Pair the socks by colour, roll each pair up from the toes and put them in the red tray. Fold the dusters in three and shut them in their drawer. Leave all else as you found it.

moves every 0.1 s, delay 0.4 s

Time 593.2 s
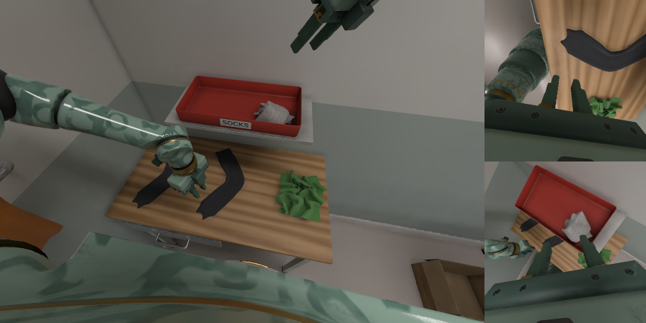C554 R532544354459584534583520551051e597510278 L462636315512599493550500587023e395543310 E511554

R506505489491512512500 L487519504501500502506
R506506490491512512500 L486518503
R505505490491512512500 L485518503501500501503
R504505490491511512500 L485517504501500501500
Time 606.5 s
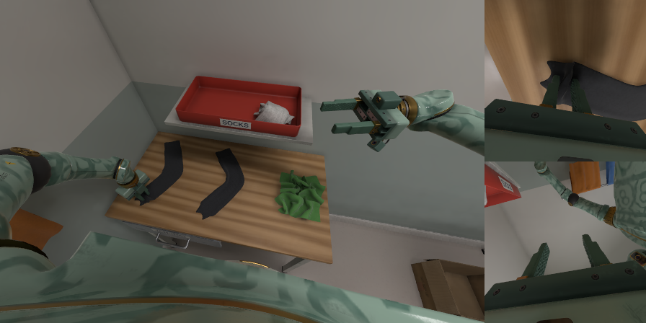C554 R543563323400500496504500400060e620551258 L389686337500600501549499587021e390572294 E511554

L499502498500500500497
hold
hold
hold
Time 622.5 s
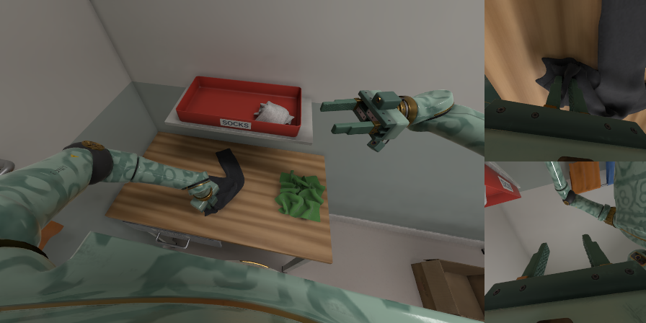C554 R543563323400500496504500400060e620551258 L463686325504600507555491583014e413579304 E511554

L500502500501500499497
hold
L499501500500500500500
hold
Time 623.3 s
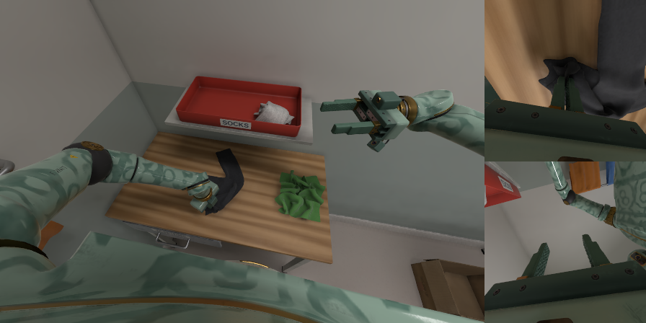C554 R543563323400500496504500400060e620551258 L463686325505600507555491583005e413579304 E511554

L500502500500500500497
hold
hold
L500498501501500499503
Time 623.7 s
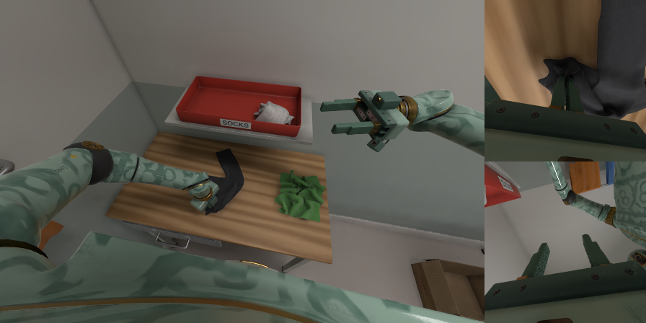C554 R543563323400500496504500400060e620551258 L463686325505600508555491583005e413579304 E511554

L500495502
L500491502501499499500
L501486502
L501483503502499499500
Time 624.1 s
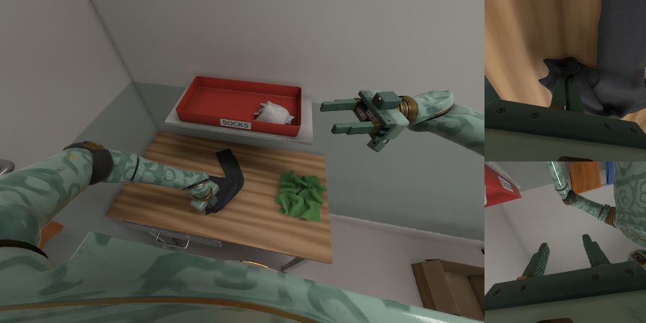C554 R543563323400500496504500400060e620551258 L463686325505600507555491583006e413579304 E511554

L501481503502499499500
L501479502502499499500
L502476503502498499500
L502473503502498498500
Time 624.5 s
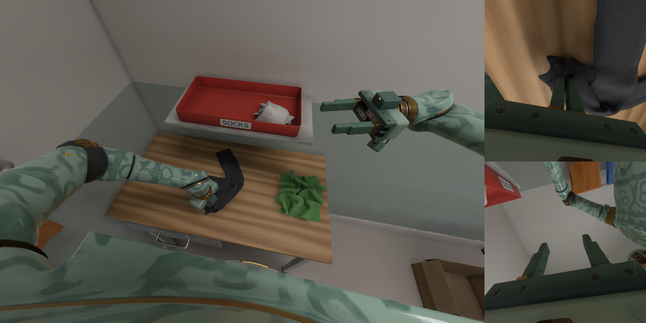C554 R543563323400500495505500400060e620551258 L463681326506599509554490584006e410576305 E511554

L502471504503498498500e489483504
L503469503503498498500
L504467504504497498500
L505466503504496498500
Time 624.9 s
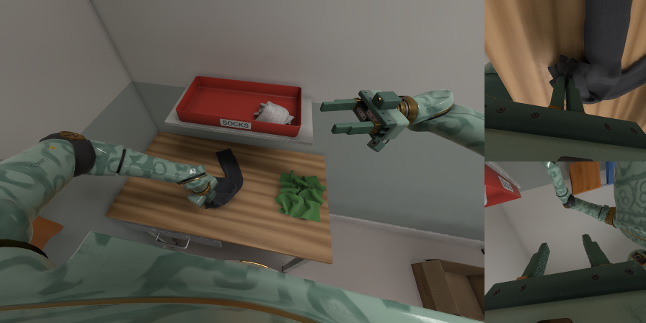C554 R543563323400500496504500400060e620551258 L464672327507599512552486584006e405571306 E511554

L506466503504495498500
L508466503504495498500
L509467503504496498500e497485504
L510467502504496498500e499484505
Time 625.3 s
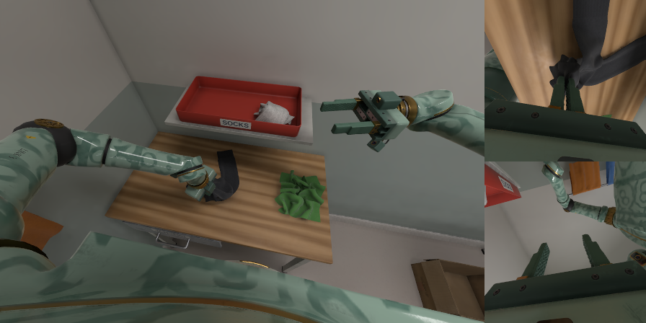C554 R543563323400500495505500400060e620551258 L465658329510598518548480585006e400564307 E511554

L510467501505496499500
L511466501505495498500
L512466501504495498500
L511468501504496498500
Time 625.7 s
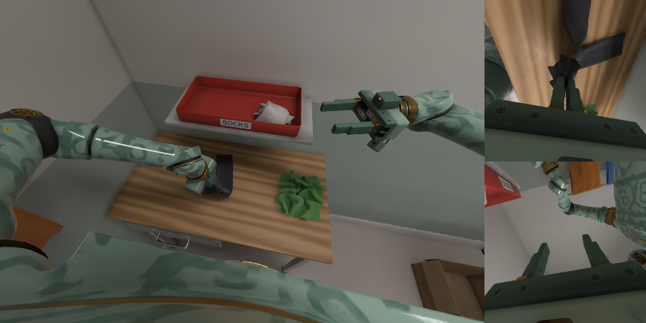C554 R543563323400500495505500400060e620551258 L469644330512596524542473587006e398558308 E511554

L512468500504496499500
L512468499503495499500e509484509
L513468499501495500500
L514469499501496500500
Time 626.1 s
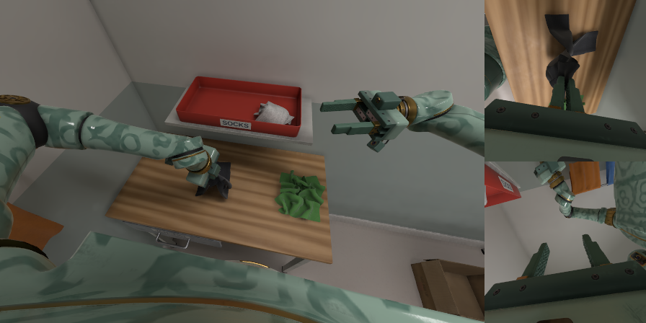C554 R543563323400500495505500400060e620551258 L473630331513594531535466587006e399553310 E511554

L514469499501496500500
L514469498501495500500
L516469498502495500500
L517469497502495500500
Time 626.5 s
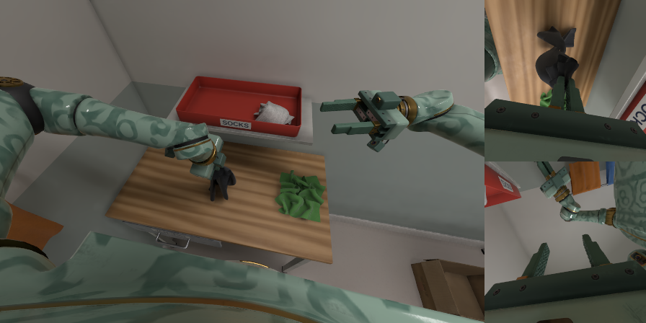C554 R543563323400500495505500400060e620551258 L478616330511593536528463588006e403546313 E511554

L517469497501495500500
L517470497501495499500e521481507
L517471498501496499500e520479506
L518470497501496500500
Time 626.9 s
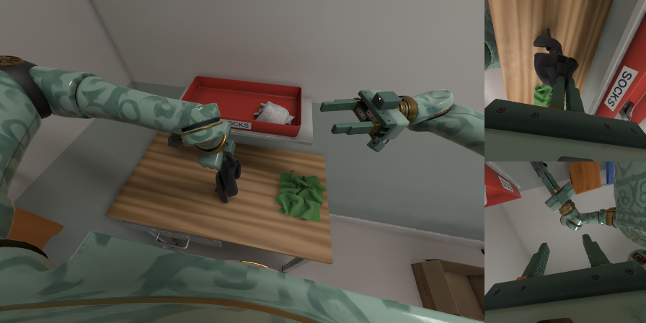C554 R543563323400500495505500400060e620551258 L485603329509592538522460589006e410540317 E511554

L518470496501495500500
L518471496502495500500
L518472496501495500500
L519472496501496500500
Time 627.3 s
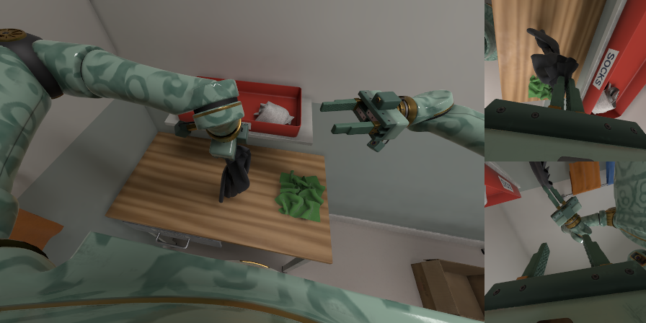C554 R543563323400500495505500400060e620551258 L492590328507591540516459590006e419532320 E511554

L519472496500496500500
L519472496500496500500
L520473495500496500500
L520474495501496500500
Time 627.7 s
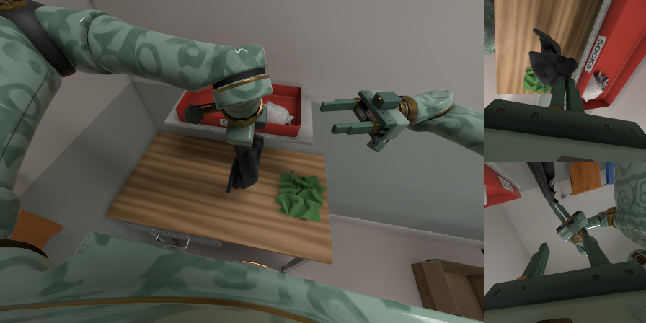C554 R543563323400500495505500400060e620551258 L500578326504591542509458590006e429524321 E511554

L519476495501496500500
L517478496500496499500
L516480496500497499500
L514483496500498500500
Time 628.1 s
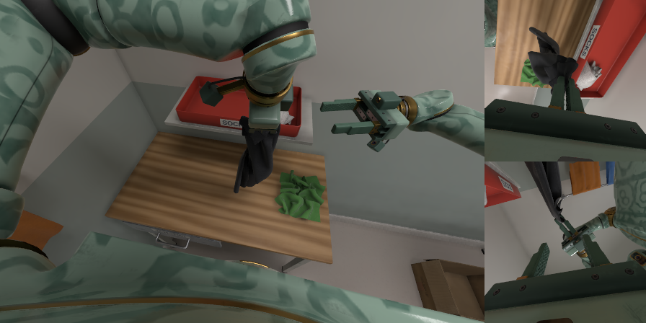C554 R543563323400500495505500400060e620551258 L508567325502591542504458590006e439516319 E511554

L512485496500498500500
L511487497500498500500
L509489497500498500500
L507491498
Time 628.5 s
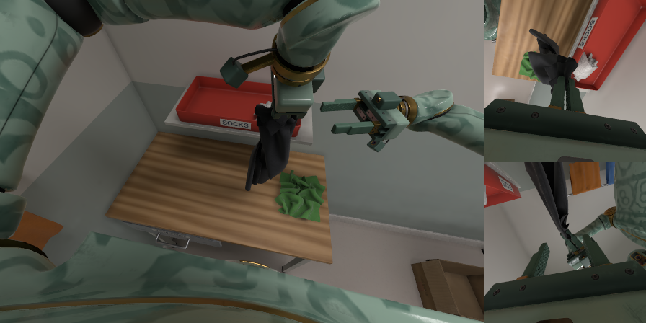C554 R543563323400500495505500400060e620551258 L515558323500590543499457590006e446510317 E511554

L505493498501499500500
L503496499
hold
hold
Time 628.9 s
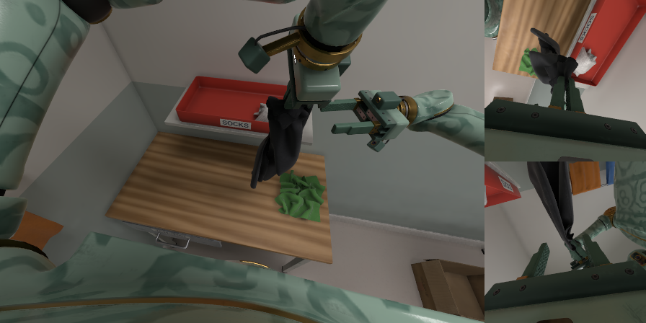C554 R543563323400500495505500400060e620551258 L520553321499591542497458591006e451507315 E511554

hold
hold
hold
hold
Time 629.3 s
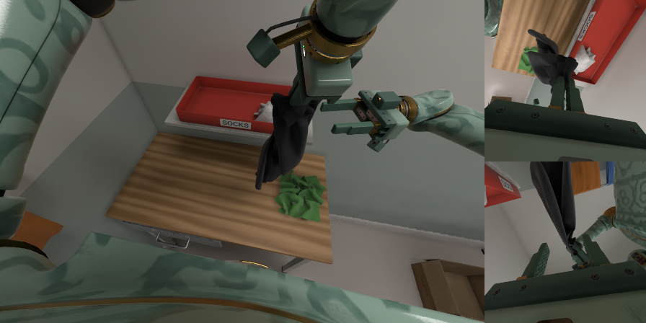C554 R543563323400500495505500400060e620551258 L521551321498590543496457590006e452506315 E511554

hold
hold
hold
hold
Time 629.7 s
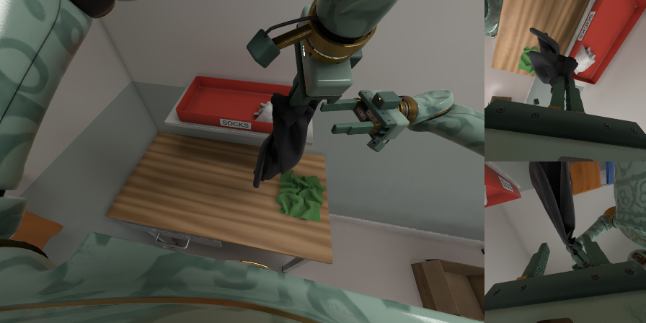C554 R543563323400500496504500400060e620551258 L521551321498590543496457590006e452506315 E511554

hold
hold
hold
hold
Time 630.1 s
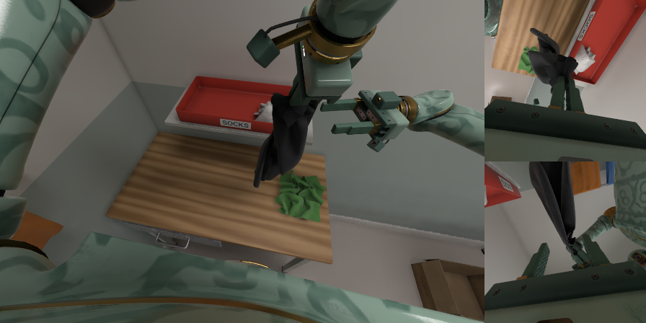C554 R543563323400500496504500400060e620551258 L521551321498590543496457590006e452506315 E511554

hold
R497501499
R493503498500500500503
R489505497
R486506496500500500503
R484506496
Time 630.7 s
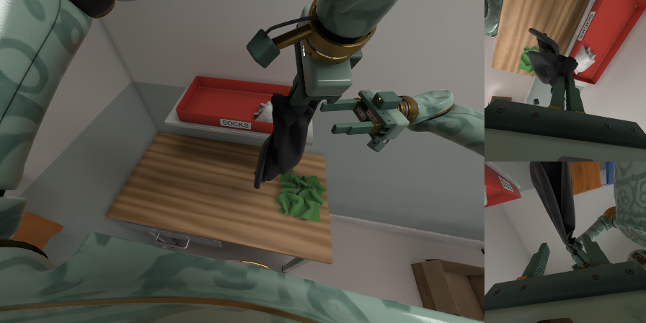C554 R543563323400500496504500400060e620551258 L521551321498590543496457590006e452506315 E511554

R483505496
R482502497
R481500497
R482500497
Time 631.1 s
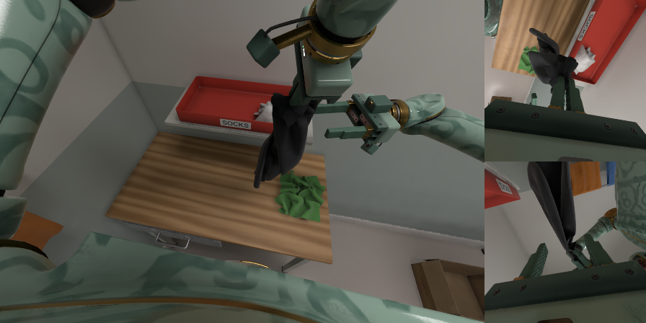C554 R538565322400500495505500400066e619553259 L521551321498590543496457590006e452506315 E511554

R482500497501500500497
R481500498
R481499498
R481500498
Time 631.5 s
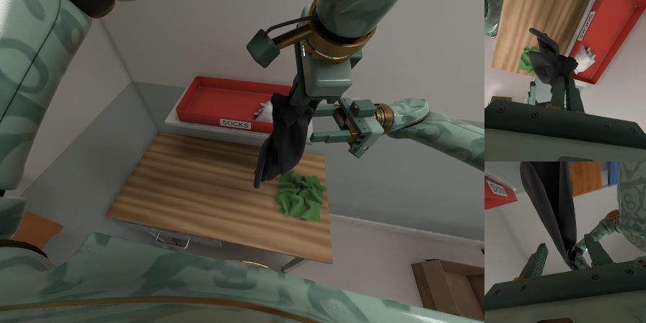C554 R530566321400500495505500400066e617554261 L521551321498590543496457590006e452506314 E511554

R483500498
R486500499
R490499499
hold
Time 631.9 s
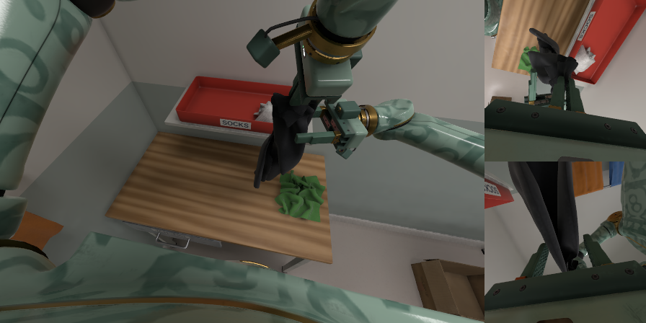C554 R523566320400500495505500400063e615556263 L521551321498590543496457590006e452506314 E511554

hold
R500500500
hold
hold
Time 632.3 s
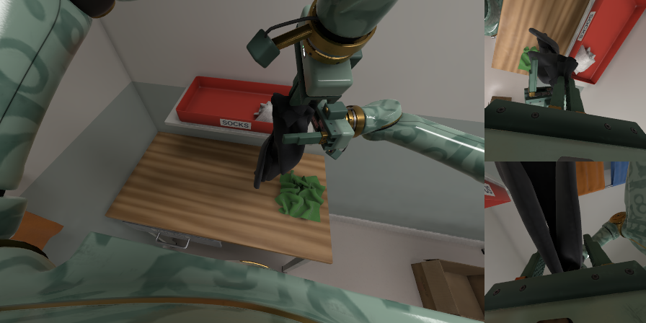C554 R517566320400500495505500400063e613556265 L521551321498590543496457590006e452506314 E511554

hold
R498500499500500500495
R497500499
R496499499500500501495
hold
R499500500500500500495
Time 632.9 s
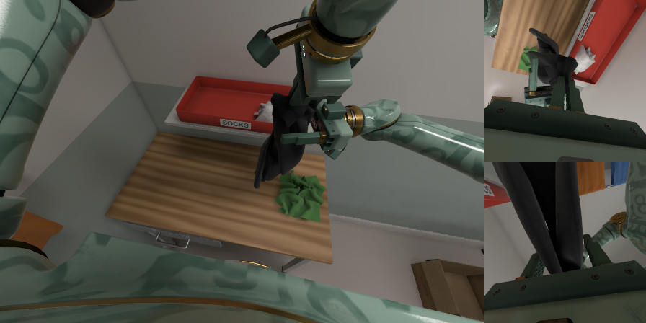C554 R517567320400500495505500400061e613556265 L521551321498590543496457590006e452506314 E511554

hold
R501499499500500500495
R502499499
R502500500500500500495
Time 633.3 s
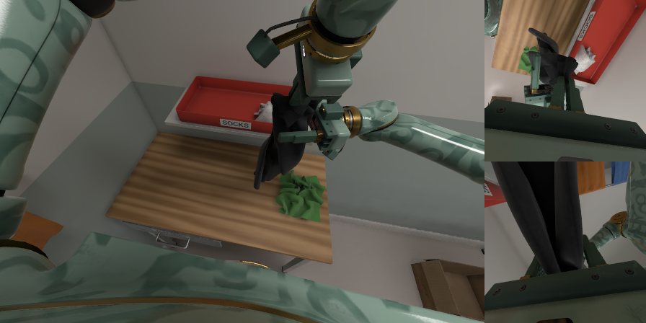C554 R516567320400500495505500400048e613557266 L521551321498590543496457590006e452506314 E511554

R503500500
R503500500500500500495
R503499500
R503499500500500500495
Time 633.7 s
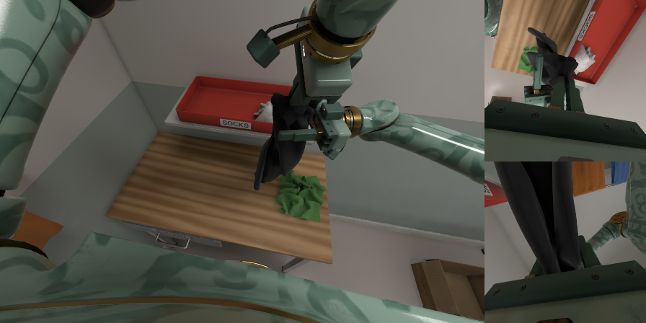C554 R516567320400500495505500400038e613557265 L521551321498590543496457590006e452506315 E511554

R503499499
R502500499500500500495
R502500500
R502500500500500500495
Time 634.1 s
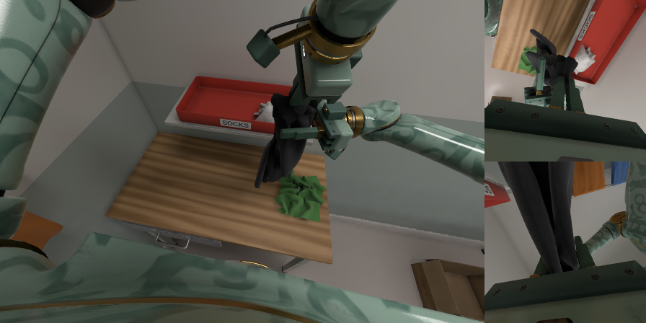C554 R518567320400500495505500400028e613557265 L521551321498590543496457590006e452506315 E511554

R502500500
R502499499500500500495
hold
hold
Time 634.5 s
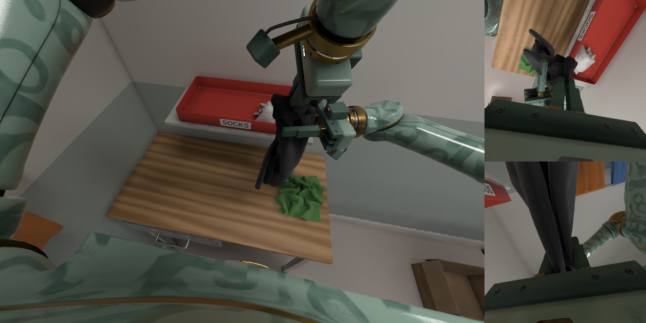C554 R519567320400500495505500400018e614557264 L521551321498590543496457590006e452506315 E511554

R500500500
hold
hold
hold
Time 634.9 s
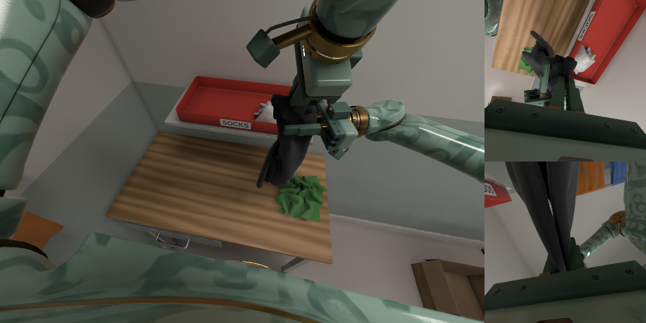C554 R520566320400500496504500400013e614556264 L521551321498590543496457590006e452506315 E511554

R499500499500500500497
hold
R500499499500500500497
hold
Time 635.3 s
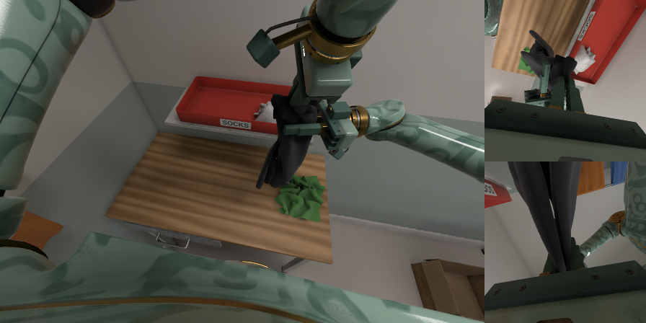C554 R520567320400500496504500400013e614556264 L521551321498590543496457590006e452506315 E511554

R500499500500500500497
R500500500
hold
hold
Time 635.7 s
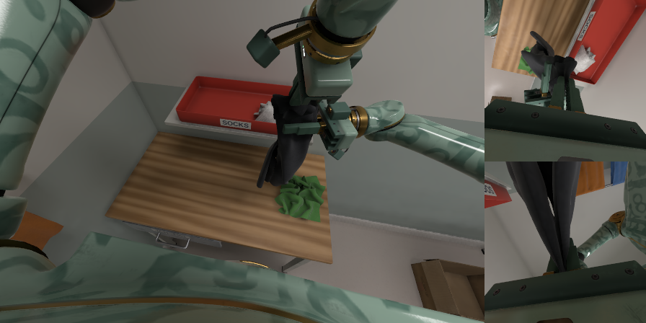C554 R520567320400500496504500400005e614556264 L521551321498590543496457590006e452506315 E511554

hold
R500500499500500500507
hold
hold
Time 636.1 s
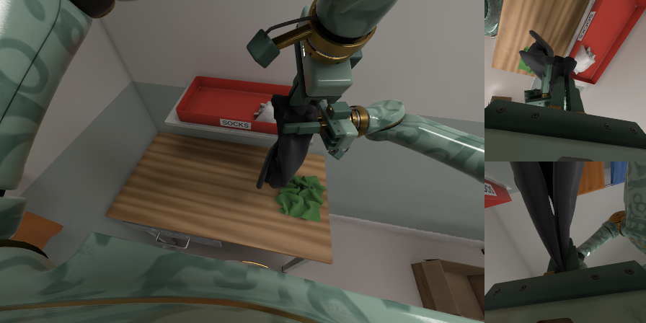C554 R520567320400500495505500400004e614556264 L521551321498590543496457590006e452506315 E511554

hold
hold
hold
hold
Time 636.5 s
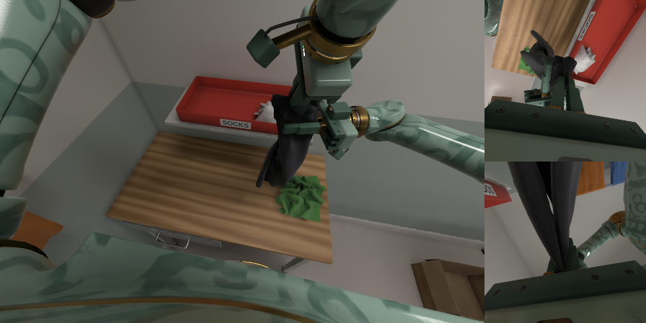C554 R520567320400500495505500400005e614557264 L521551321498590543496457590006e452506315 E511554

hold
hold
hold
hold
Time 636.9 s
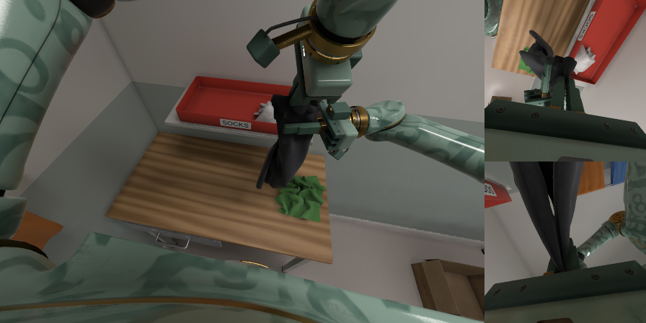C554 R520567320400500495505500400005e614557264 L521551321498590543496457590006e452506315 E511554

hold
hold
hold
hold
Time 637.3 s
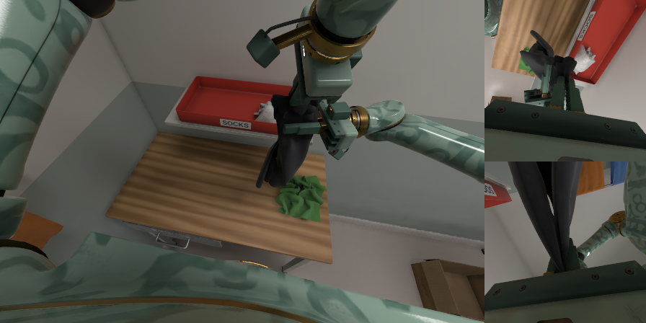C554 R520567320400500495505500400005e614557264 L521551321498590543496457590006e452506315 E511554

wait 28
L500500499500500500508
hold
hold
hold
L499499499500500500509
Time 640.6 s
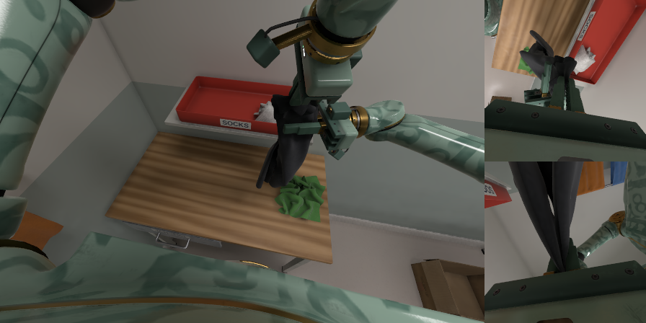C554 R520567320400500495505500400005e614557264 L521551321498590543496457590006e452506315 E511554

L500497499
R500499500501500500500 L500495498
R500499500504500500500 L500494495
R501499500507500500500 L500492493
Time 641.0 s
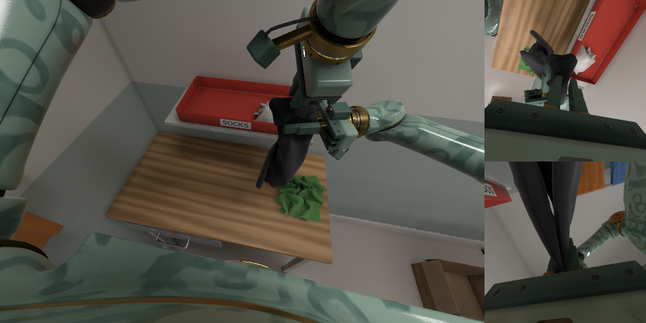C554 R520567320400500495505500400005e614557264 L521551321498590543496457590023e452506315 E511554

R503499500511500501500 L500490491
R505498501514500501500 L498488491500500499503
R507498502517500501500 L496486494500501497500
R508498503519500502500 L490485498500502494500
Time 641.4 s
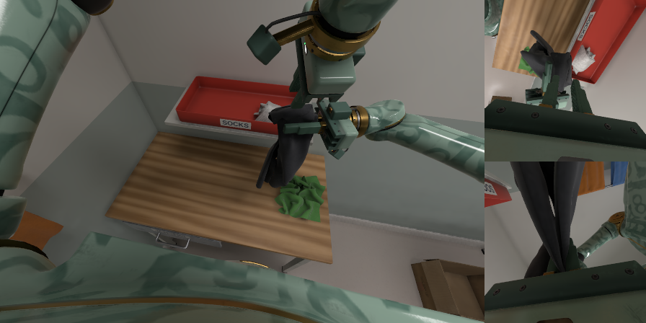C554 R520567320400500495505504400005e614557264 L521550320498590543496457590023e452504314 E511554

R509497504519500502500 L480485501500504491500
R511496505519500501500 L473486503500505489500
R513493505519500501500 L472488504501505488500
R516491505519500502500 L479493504500507489500
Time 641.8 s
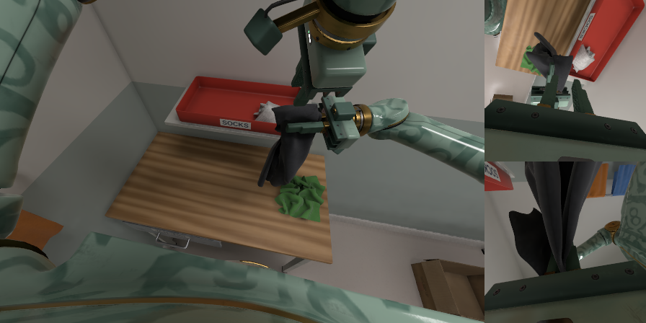C554 R522566321400500495504525403005e614558263 L520544317502590543496457590026e448502314 E511554

R519489505519500502500 L492499504500509490500
R519487505520500502500 L503507506500511491500
R518485506520500502500 L508513510500512491500
R515484506519500501500 L508517512499513491500
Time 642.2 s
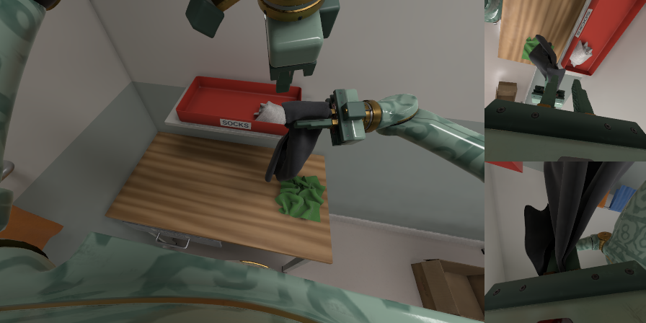C554 R528564323400500496504551414005e615558261 L510539319520588543496457590026e430508317 E511554

R511482507519500501500 L507518512499513490500
R508480506519500501500 L507517510500512490500
R508477505519500502500 L507515506500511489500
R507477505518500501500 L508512503500510488500
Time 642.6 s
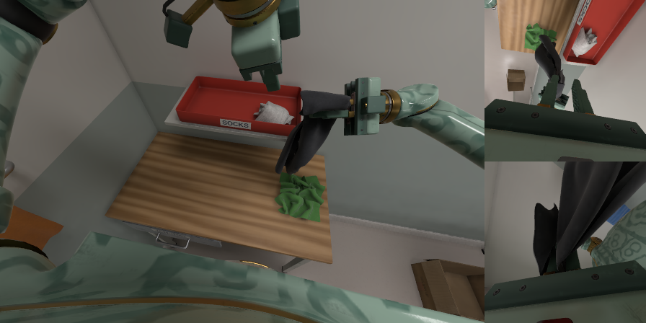C554 R536558325400500496503574433005e616557261 L511542322538585538505457590026e422521319 E511554

R505478504516500501500 L508511501500510487500
R503481504513500501500 L508510501499509487500
R501485503510500501500 L508509500499509487500
R500490502506500501500 L509508499500509487500
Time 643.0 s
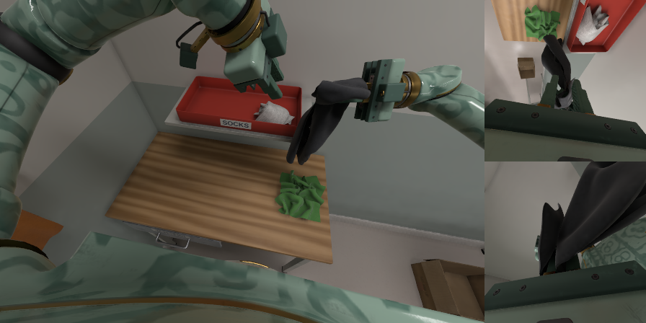C554 R540550327400500496502590456005e616555262 L514549326556578529514457589026e416536319 E511554

R500495500503500500500e501494501 L509507497500508486500
L508505496500506486500
L508503496500506485500
L508502496500506485500
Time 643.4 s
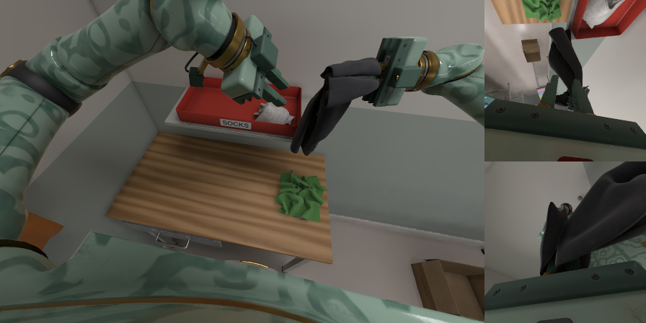C554 R541543329400500496501596472005e616553263 L518554326573566519518455587026e412550316 E511554

L508502496499505485500
L507501495499504485500
L505500496500503484500
L503498497501502484500
